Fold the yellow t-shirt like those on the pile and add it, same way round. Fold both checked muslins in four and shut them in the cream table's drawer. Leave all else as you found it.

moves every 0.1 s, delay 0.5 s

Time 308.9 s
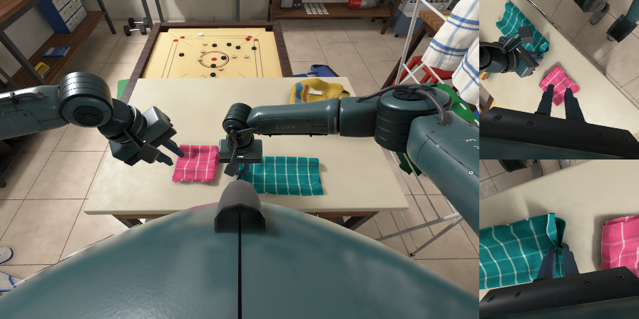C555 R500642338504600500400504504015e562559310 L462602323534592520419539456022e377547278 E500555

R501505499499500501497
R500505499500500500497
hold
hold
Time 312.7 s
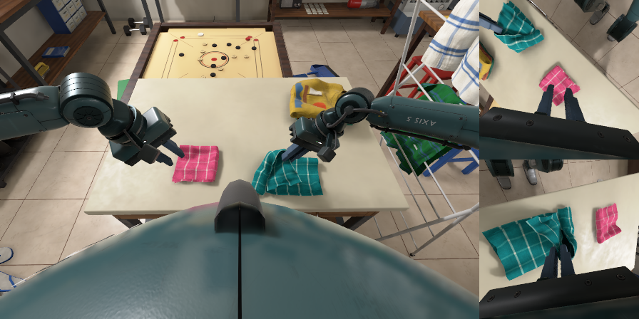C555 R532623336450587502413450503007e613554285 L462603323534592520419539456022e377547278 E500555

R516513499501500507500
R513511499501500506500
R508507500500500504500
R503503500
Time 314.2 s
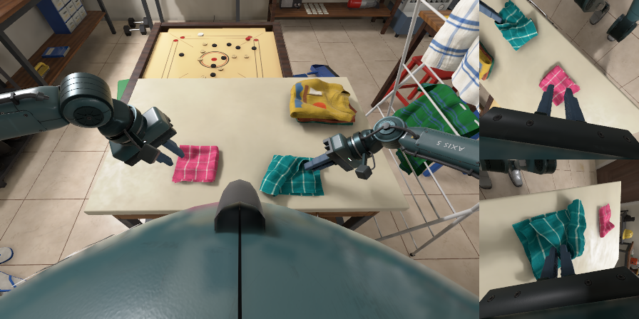C555 R547633335432573503427432503007e618561275 L462603323534592520419539456022e377547278 E500555

R505503500500502499500
R510506499500503498500
R511508499500503498500
R510507500500503498500
R507504500
hold
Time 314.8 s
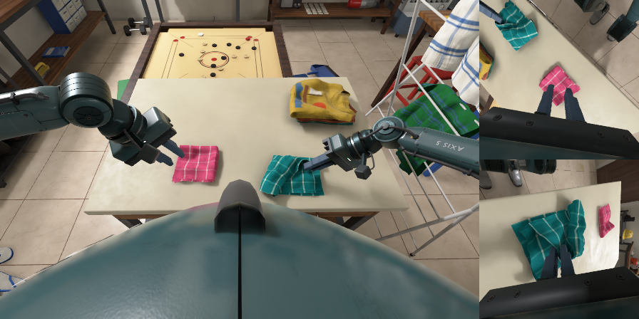C555 R548634335432574503427432503007e618561275 L462603323534592520419539456022e377547278 E500555

hold
hold
R500500500
hold
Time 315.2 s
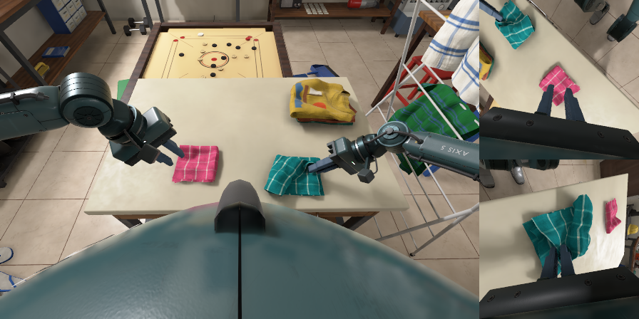C555 R552637335434575506425434506007e619561273 L462603323534592520419539456022e377547278 E500555

hold
hold
R500500500500500500515
hold
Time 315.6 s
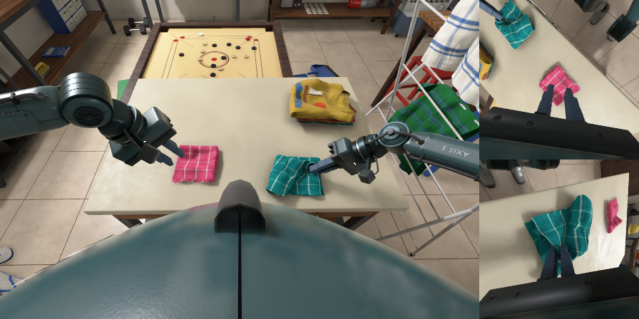C555 R552637335434575506425434506007e619561273 L462603323534592520419539456022e377547278 E500555

hold
hold
hold
hold
R508497500
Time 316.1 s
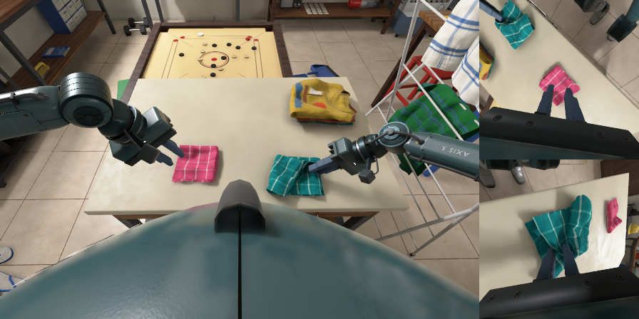C555 R552637335434575506425434506022e619561273 L462603323534592520419539456022e377547278 E500555

R515494500
R518492499e506498490
R517493499e505503488
R510496499e503504491
R504499500
hold
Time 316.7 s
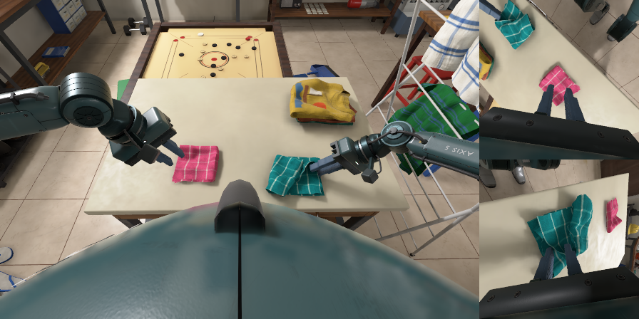C555 R555635335434575506425434506022e620560272 L462603323534592520419539456022e377547278 E500555

hold
R502497500500501499500 L507502498503502500506
R504494500499502497500 L514505496506505501500
R507492500499503496500 L521507493508508502500
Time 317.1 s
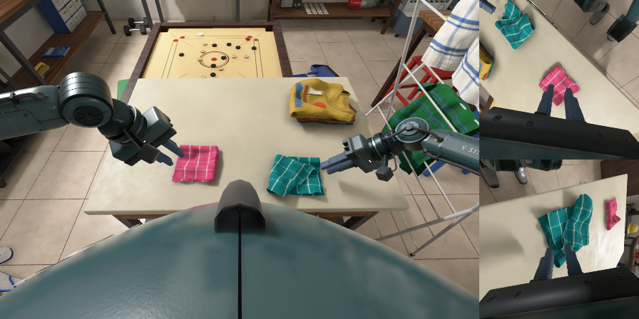C555 R560633334434575506425434506022e622561268 L462602323534592520419539456022e377547278 E500555

R509490499499504495500 L525509492510509502500
R510489499499504494500 L527509491511510502500
R510489499499503494500 L528509491512510502500
R510488500500503495500 L528509491512510502500
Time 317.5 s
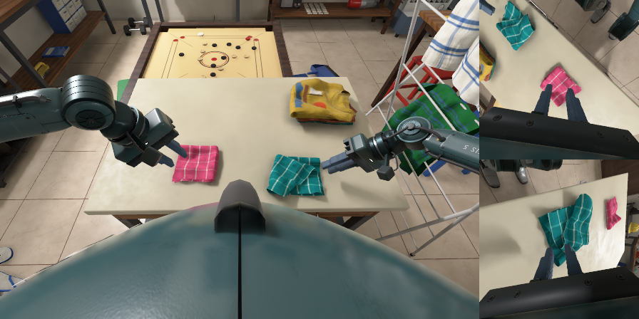C555 R561632335436577507424436508022e623559268 L465603322534591523417540461028e378548280 E500555

R509489500499504495500 L527509491511511502500e519514514
R509489500498504495500 L525509492511510504500e522512516
R509490500497503496500 L524511491511509506500e526514517
R509490501496503497500 L524512491510509506500e528515516
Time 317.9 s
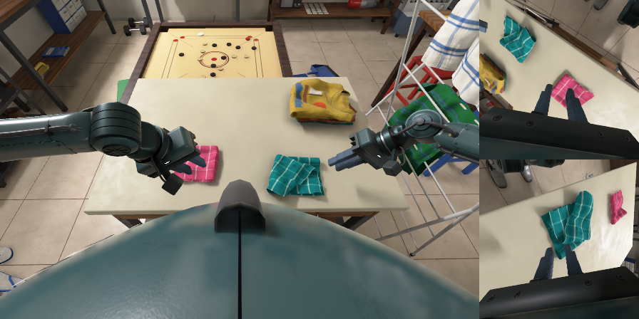C555 R565627334443582509419443513022e625555266 L477607319535588532411542481028e384554286 E500555

R508490501496504497500 L523512492510509507500
R508490501497504497500 L522511493511508507500
R508490501497503497500 L523511492511508507500
R508490501496503497500 L523511492511509507500
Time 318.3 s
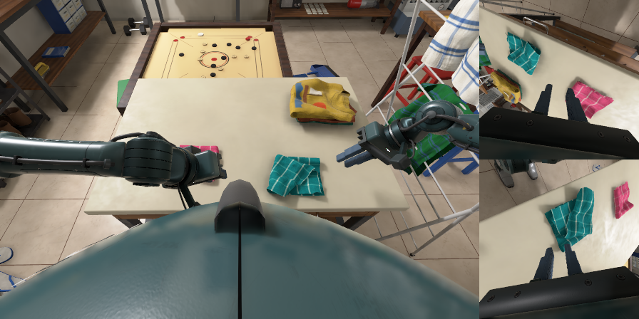C555 R569622334450586510416449519022e626552264 L488612315535584542407538502028e394560293 E500555

R508489501496504497500 L524512493511509507500e533511510
R508490501496504497500 L524511493510509507500e534509509
R508489501497503497500 L524511493510509506500e533509506
R509489500498505496500 L525514495511509504500e528511502
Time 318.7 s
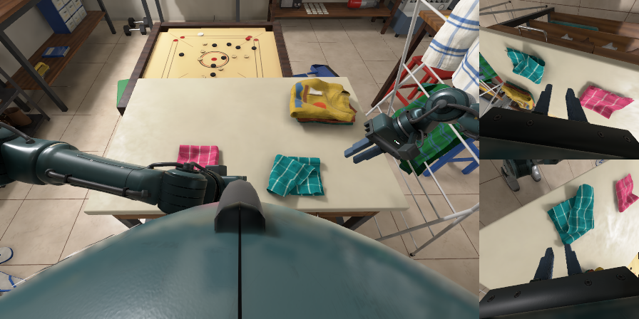C555 R573618335454589508415454526022e627549264 L498617311532580551405526519028e407567299 E500555

R509487500499507495500 L527515498511510501500e524509500
R509487500500507495500 L528516498510512500500e522507500
R509487500500506495500 L527515499510511501500
R507490500500505497500 L521512499508508501500
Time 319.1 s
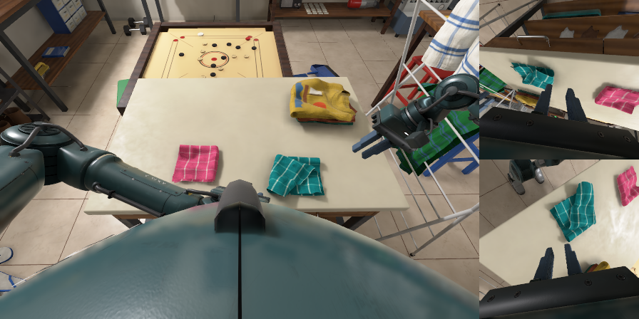C555 R577613335459591505415460534022e627547264 L509622308532574559407512536028e422572302 E500555

R505493500500504498500 L514508499505506500500
L507504500
hold
L500500500500501500500
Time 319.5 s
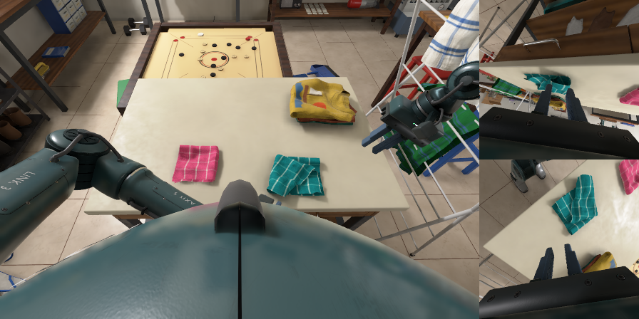C555 R581607335467594508416466543022e628545262 L521629308540565565414502551028e433576302 E500555

hold
hold
L499500500502502503496
L499499501504505506500
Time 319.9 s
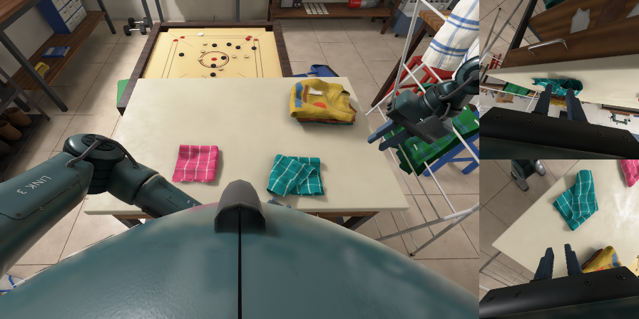C555 R582605335469594509417468546022e629544262 L525631308544562565417500556028e436577302 E500555

L498499501506508509500
L498500502508509511500e508487508
L498499502509510512500
L497499502508510512500
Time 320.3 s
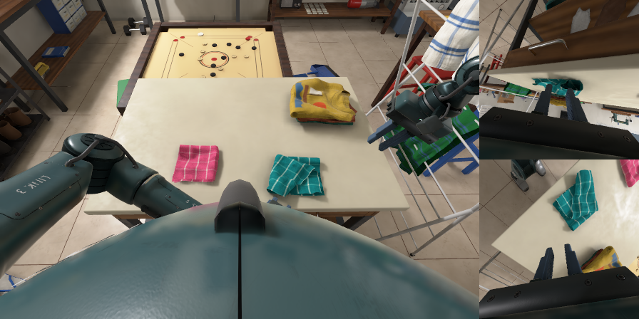C555 R582605335469594509417468546022e629544262 L525631308544562565418497557027e436576302 E500555

L497499502508510512500
L498499502509510512500
L498500502509511512500e511485507
L497499502508510512500
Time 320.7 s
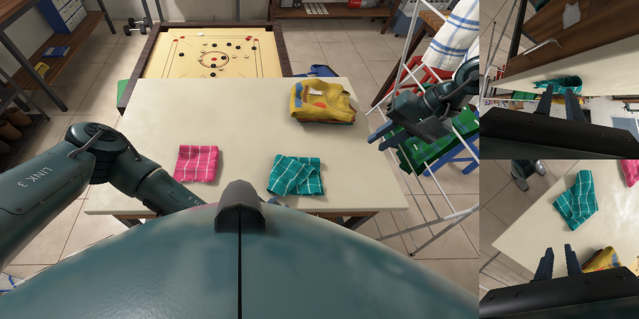C555 R582605335469594509417468546022e629544262 L524631308543561566429478566024e439572305 E500555

L497499502508510512500
L498499502509510512500e504494502
L498499502509510513500e500499500
R500500500 L498499502508510512500e497501500
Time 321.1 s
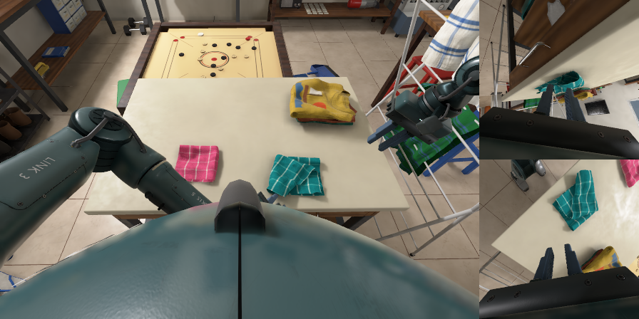C555 R582605335469594509417468546022e629544262 L523631309543560568446457572024e442566308 E500555

L497499502508510512500e496501500
L497499502508510512500e496502499
L498499502509510512500e496501500
L498500502509511512500e496502499
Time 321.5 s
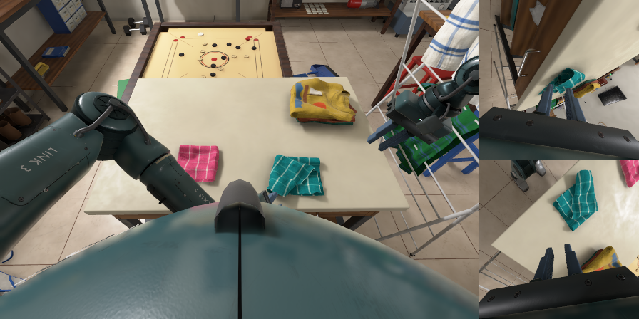C555 R582605335469594509417468546022e629544262 L522631310542559569467439572024e444563309 E500555

L498500502508510512500e496501500
L498499501508510512500e496503499
L498499501509510512500e496502500
L497499502508510511500e497501499
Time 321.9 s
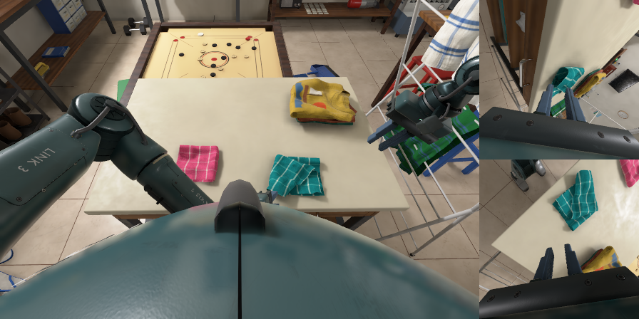C555 R582605335469594509417468546022e629544262 L521630311542558570491426567024e443563309 E500555

L498499502506508509500e496501499
L499499501504505506500
L499500500502503503500e499501499
L500500500501501501500
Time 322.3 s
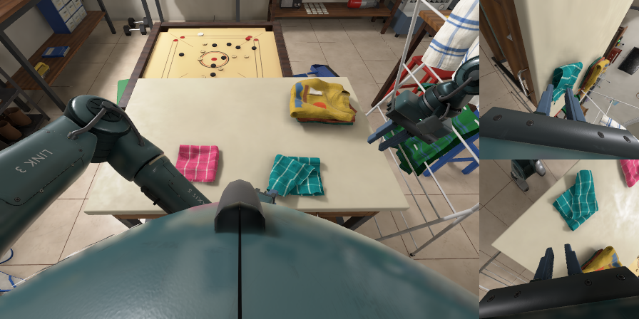C555 R582605335469594509417468546022e629544262 L520629311542557571516418556024e441564309 E500555

hold
hold
L501502502
L503504504
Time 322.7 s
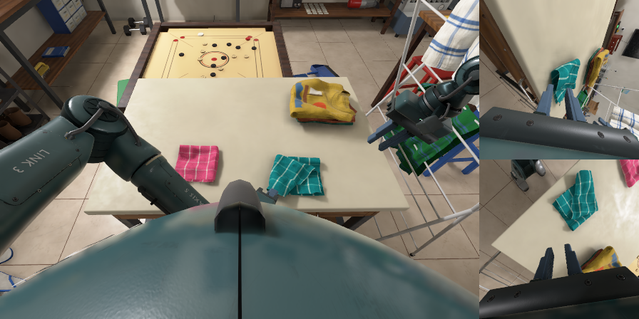C555 R582605335469594509417468546022e629544262 L519629312543556571529417548024e440564309 E500555

L504505507
L505506509
L505506509
L505506509
L505507510
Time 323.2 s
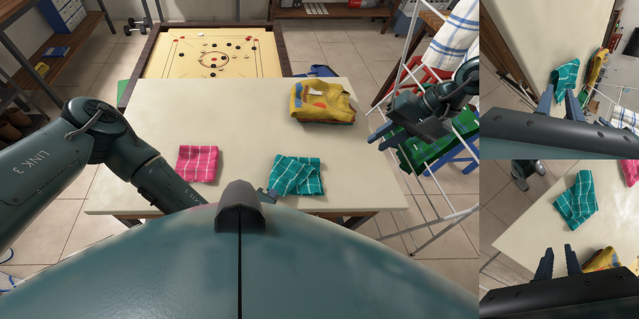C555 R582605335469594509417468546022e629544262 L520630313543556571529417548024e440564308 E500555

L505507509
L503505507
L502503505
hold
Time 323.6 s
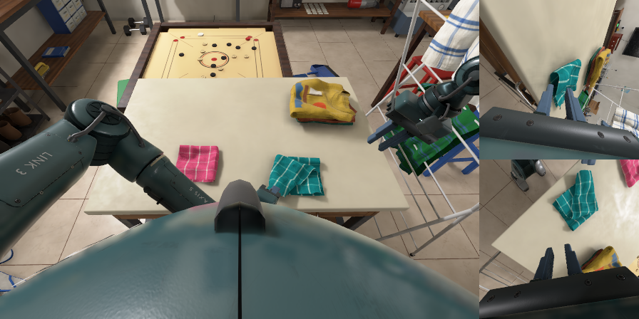C555 R582605335469594509417468546022e629544262 L522633316543556571529417548024e441565308 E500555

hold
hold
L500500500500500500492
hold
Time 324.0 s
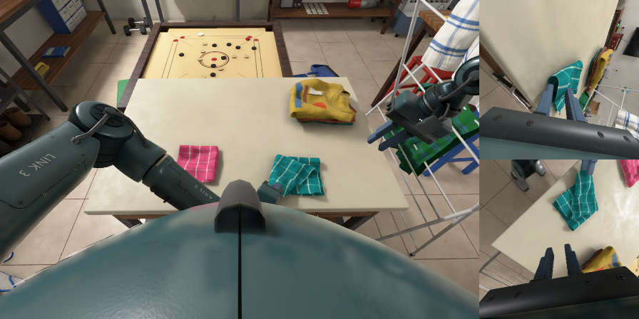C555 R582605335469594509417468546022e629544262 L523635320543556571529417548024e442566308 E500555

L500500500500500500492
hold
L500500500500500500496
hold
L500500500500500500497
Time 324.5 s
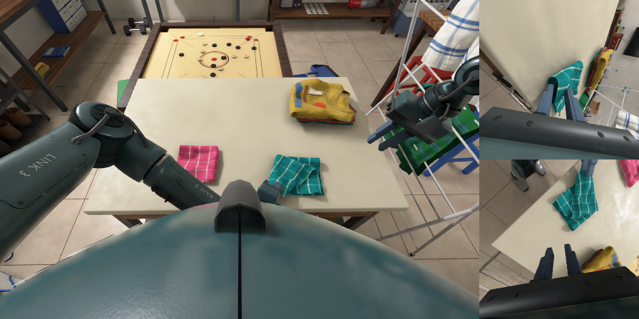C555 R582605335469594509417468546022e629544262 L524635320543556571529417548015e442566308 E500555

hold
hold
hold
hold
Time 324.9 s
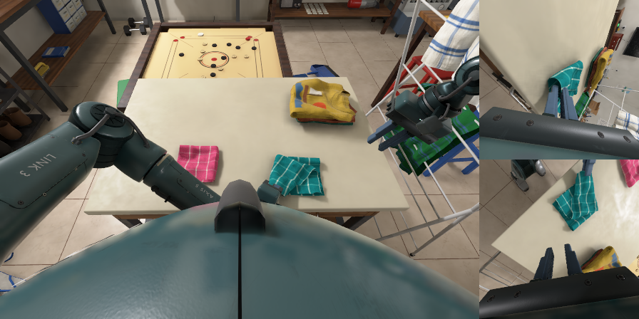C555 R582605335469594509417468546022e629544262 L524635320543556571529417548003e442566308 E500555

hold
L502497501500499500500
L504493502500498500500
L506489503499497501500
L507487503499495501500e510493503
L509486504500495500500
L509488505500495500500
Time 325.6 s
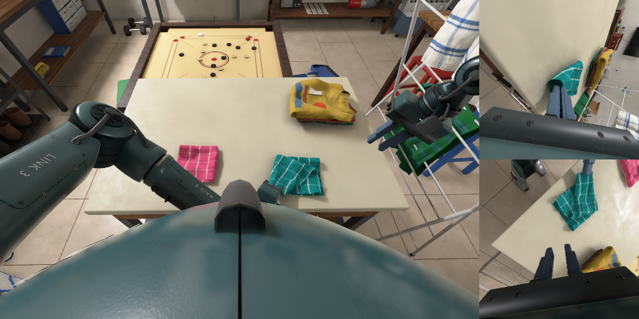C555 R582605335469594509417468546022e629544262 L524635320543556571529417548002e442566308 E500555

L511492507499494500500
L513496508500494500500
L514499508500494500500
L514499509500494500500
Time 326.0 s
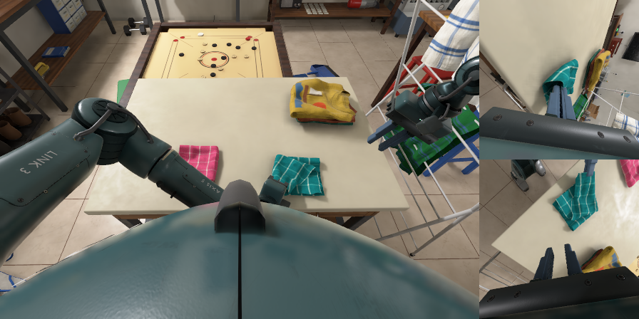C555 R582605335469594509417468546022e629544262 L527630322538557573527418550002e446563309 E500555

L514501507500495500500
L514503505500495500500
L514505503500495500500
L513507500500496500500
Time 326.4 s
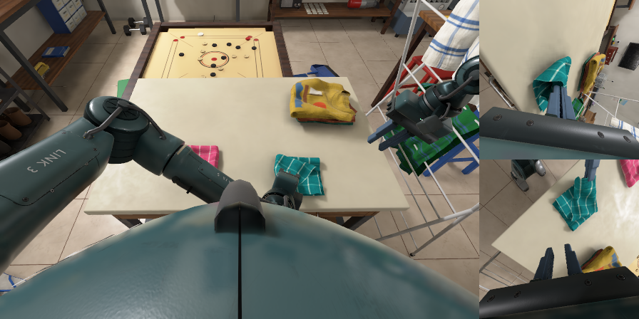C555 R582605335469594509417468546022e629544262 L532627325532557576522418553002e452564308 E500555

L511506499500497500500
L507504500500497500500
L504502500
L501501500
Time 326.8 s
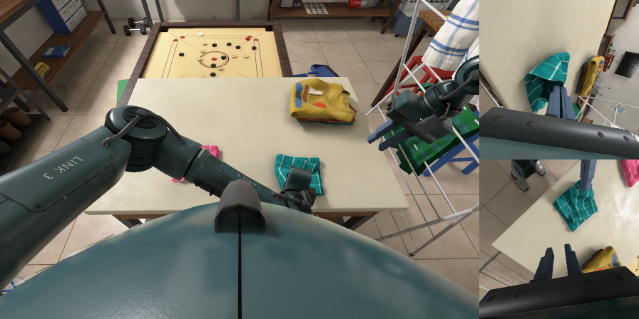C555 R582605335469594509417468546022e629544262 L538628328525557578518418555002e460567305 E500555

hold
hold
hold
L501501498501501499500e497506497
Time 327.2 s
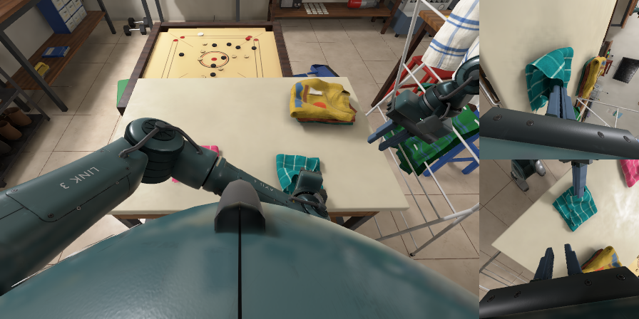C555 R582605335469594509417468546022e629544262 L542630328521558579516418555002e464570302 E500555

L502502496501502499500e497511495
L502504493501502499500e497511495
L502504492502503499500e498510495
L502504491503503500500
L502504491502503500500
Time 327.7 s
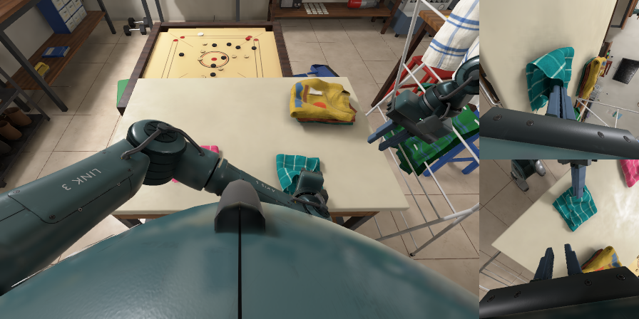C555 R582605335469594509417468546022e629544262 L543631327522557579515418555002e464571302 E500555

L502503493501502499500
L502503496501501499500e498508496
L501502498e497507496
hold
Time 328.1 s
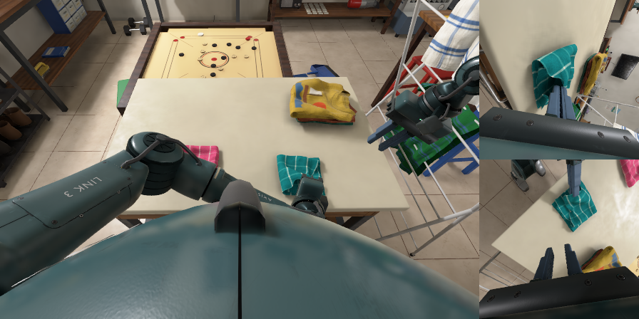C555 R582605335469594509417468546022e629544262 L543633324525555580517416552002e463575300 E500555

hold
hold
L500500500500500500512
hold
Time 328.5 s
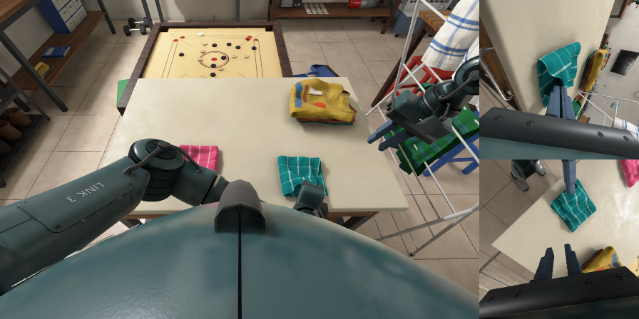C555 R582605335469594509417468546022e629544262 L544634322528553580517415550002e462577298 E500555

hold
hold
hold
hold
L503500501500501500500
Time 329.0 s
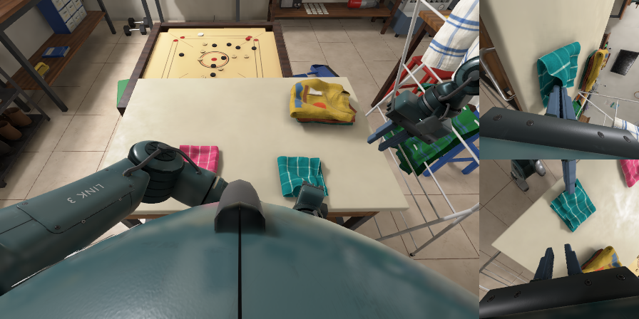C555 R582605335469594509417468546022e629544262 L544634322528553580517415550011e462577298 E500555

L506500502500502500500
L508500503500503500500
L509500504500504500500
L511500504500504500500
L511500504500504500500e502503498
L511500504500504500500e501506496
